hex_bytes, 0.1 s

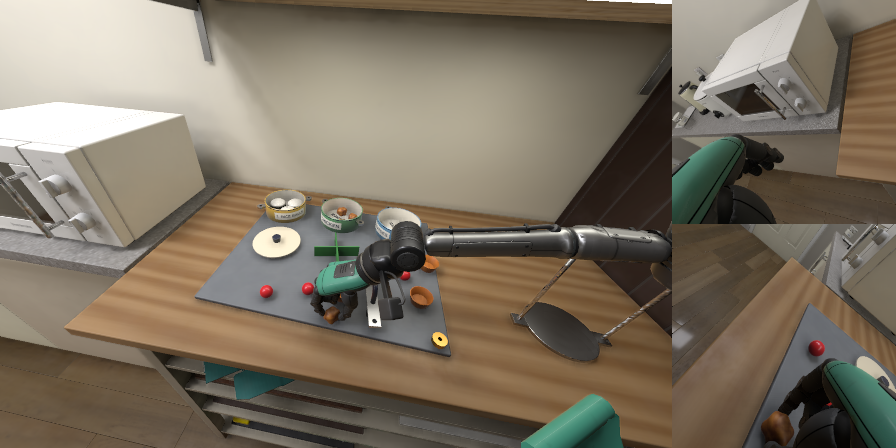R 17 429 277, 0 100 0, -98 0 20, 13, tips 15 27 125, 15 68 126, 6 44 69, -10 40 62, -21 40 55. L -437 145 116, 0 100 0, 52 0 -85, 96, tips 15 12 123, 21 -106 124, 4 -106 125, -13 -107 122, -28 -104 102. Base. Camera 458, 3 59 80, 100 -6 0

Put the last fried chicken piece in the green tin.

7E780678C800800800FFF800800800800800800800800800800800800800800800800800800800800800000800800800800800800800800800800800800800800800800800800
